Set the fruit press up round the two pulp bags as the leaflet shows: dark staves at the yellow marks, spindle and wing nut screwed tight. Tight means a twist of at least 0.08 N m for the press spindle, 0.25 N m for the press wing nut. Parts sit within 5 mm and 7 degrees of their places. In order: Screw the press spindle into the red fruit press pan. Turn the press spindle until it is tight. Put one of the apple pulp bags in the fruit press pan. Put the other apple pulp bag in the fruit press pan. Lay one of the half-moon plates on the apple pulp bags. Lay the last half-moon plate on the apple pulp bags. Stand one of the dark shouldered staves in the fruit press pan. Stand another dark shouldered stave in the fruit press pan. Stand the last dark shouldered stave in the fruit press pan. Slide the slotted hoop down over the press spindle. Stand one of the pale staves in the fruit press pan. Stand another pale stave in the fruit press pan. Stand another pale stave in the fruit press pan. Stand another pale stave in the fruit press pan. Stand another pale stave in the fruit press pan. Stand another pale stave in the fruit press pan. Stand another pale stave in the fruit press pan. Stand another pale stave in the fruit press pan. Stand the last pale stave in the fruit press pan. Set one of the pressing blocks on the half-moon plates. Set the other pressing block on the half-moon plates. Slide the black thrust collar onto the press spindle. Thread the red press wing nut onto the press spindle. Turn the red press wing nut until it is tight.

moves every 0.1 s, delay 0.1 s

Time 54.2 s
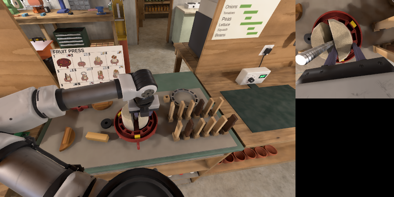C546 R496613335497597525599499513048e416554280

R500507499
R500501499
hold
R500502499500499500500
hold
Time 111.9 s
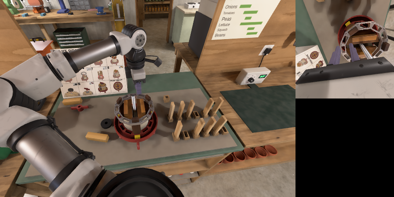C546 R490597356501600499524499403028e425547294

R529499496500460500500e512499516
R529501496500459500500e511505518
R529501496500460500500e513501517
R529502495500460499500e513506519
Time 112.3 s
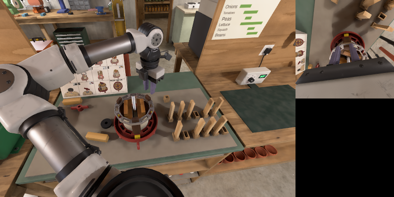C546 R504596354500600500576499435028e431544301

R529503495500460500500e514499516
R530504495500460500500e516501518
R532507495500465500500e518504520
R535510495500473499500
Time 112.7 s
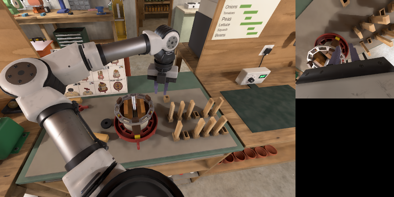C546 R515597352500600500598500479028e437545308

R533519496500484500500
R528528496500493500500
R517532498
R506529500
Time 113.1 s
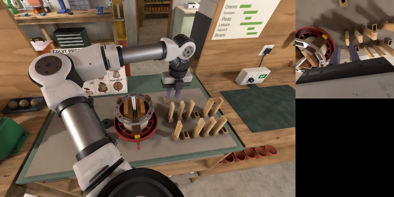C546 R528603350500600499599500513028e446546316

R501521500
R500514500500500500472
R500508500500500500500
hold
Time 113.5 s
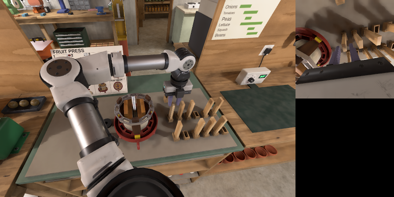C546 R531614350500600499599500513028e446550318

hold
hold
hold
hold
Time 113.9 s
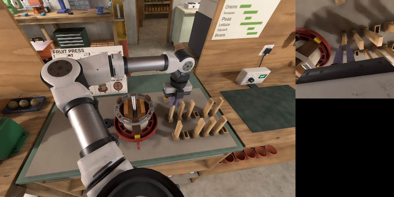C546 R531615350500600499599500513011e446550318

hold
R500484500
R500468499
R498453496e498485492
R495447492e497494495
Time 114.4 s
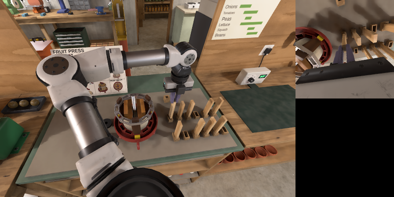C546 R531608350501600499599500513011e446547317

R490446486e492494491
R484448480e489487484
R477453474
R471459470
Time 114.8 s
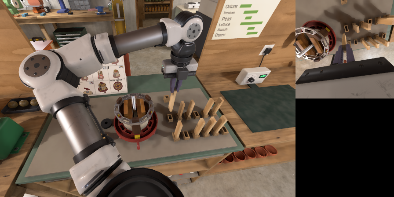C546 R526584343501600500599499513011e443543313

R463467470
R457472471e469494460
R450478476e468500458
R446483482
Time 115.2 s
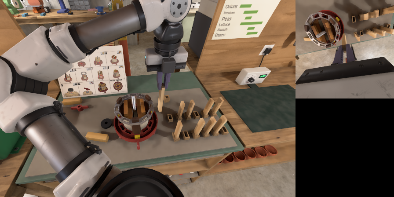C546 R510570331501600500599499513011e433539299

R443488491e471511459
R441492500e477503455
R441496510e483499458
R443499516e489495462
